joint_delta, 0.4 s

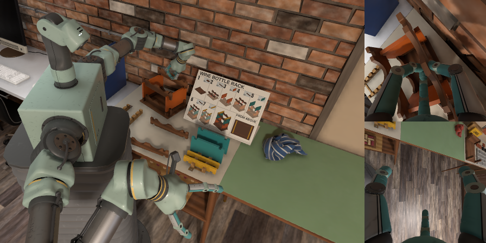R joints 53 82 -25 141 113 -92 137, 408 -306 397, 61 26 -75, 56 -81 18, 142, tips 0 -82 147, 71 41 147, -71 41 147. L joints 92 72 -113 65 -137 106 8, 369 709 183, -30 35 -89, 70 71 4, 6, tips 0 14 145, 6 -8 142, -5 -8 142. Torso joints 497. Base. Camera 323 -710 1020, 7 76 -64, 100 -4 6

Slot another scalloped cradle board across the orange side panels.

L479496506493512480512510t500475485i478517481m522517480 B500500500
